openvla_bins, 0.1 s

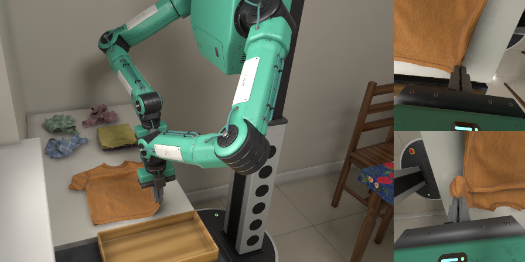R -163 84 1405, 0 86 51, -92 20 -33, 2. L -126 220 1241, 2 86 52, 92 -21 32, 3. Base. Camera 1633, 7 -87 -49

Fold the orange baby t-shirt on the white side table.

121 126 124 129 130 125 3 124 127 126 129 130 125 3 128 128 128
